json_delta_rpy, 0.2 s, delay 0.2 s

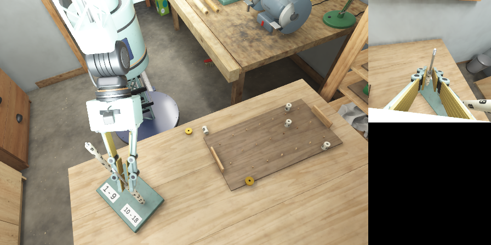R 796 -90 201, 62 -25 -75, -37 -93 0, 18. Camera 1100 45 805, -57 12 -81, 36 93 -12

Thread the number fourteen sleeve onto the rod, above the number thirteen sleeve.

{"arm": {"position": {"x": -0.3, "y": -0.3, "z": -4.2}, "grip": 0.00}}
